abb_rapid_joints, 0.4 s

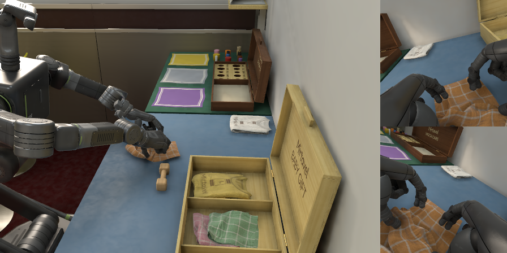R joints 111 38 -116 97 -82 21 -154, 559 -43 837, -9 37 -92, 81 56 15, 47, tips 15 16 124, 23 78 125, 6 78 125, -10 40 66, -22 39 60. L joints 62 25 -61 119 15 -97 93, 530 41 838, 27 -30 -92, -92 -37 -15, 48, tips 15 -15 124, 23 -78 125, 6 -78 125, -10 -40 66, -22 -39 60. Torso joints 183. Base. Camera 796 -1199 1561, -8 88 -47, 100 8 -1
T_ROB_R: MoveAbsJ [110.6,38.1,-115.8,97.4,-81.6,20.7,-154.4], vmax, fine, tool0;
T_ROB_R: g_MoveTo 46.8;
T_ROB_R: Set_thumb [14.8,15.9,124.3];
T_ROB_R: Set_index [23.3,77.6,125.4];
T_ROB_R: Set_middle [6.4,77.7,125.3];
T_ROB_R: Set_ring [-10.0,40.4,66.1];
T_ROB_R: Set_little [-21.6,38.8,59.7];
T_ROB_L: MoveAbsJ [62.4,24.8,-60.5,118.8,14.9,-97.1,92.7], vmax, fine, tool0;
T_ROB_L: g_MoveTo 47.8;
T_ROB_L: Set_thumb [14.9,-15.4,124.2];
T_ROB_L: Set_index [23.4,-78.2,125.3];
T_ROB_L: Set_middle [6.2,-78.2,124.8];
T_ROB_L: Set_ring [-9.9,-40.1,66.1];
T_ROB_L: Set_little [-21.5,-38.6,59.9];
Set_torso [182.6];
Set_base [0.0,0.0,0.0];

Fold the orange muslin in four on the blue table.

T_ROB_R: MoveAbsJ [114.1,39.2,-114.3,98.1,-77.2,24.3,-156.4], vmax, fine, tool0;
T_ROB_R: Set_thumb [15.0,16.0,124.4];
T_ROB_R: Set_index [23.6,76.9,125.3];
T_ROB_R: Set_middle [6.3,78.0,125.2];
T_ROB_R: Set_ring [-10.1,40.2,65.4];
T_ROB_R: Set_little [-21.3,39.0,59.8];
T_ROB_L: MoveAbsJ [65.8,24.1,-57.8,120.2,18.6,-101.1,91.3], vmax, fine, tool0;
T_ROB_L: Set_middle [6.6,-77.7,125.1];
T_ROB_L: Set_ring [-10.0,-40.1,66.0];
T_ROB_L: Set_little [-21.3,-38.6,59.9];
Set_base [0.0,0.1,0.0];
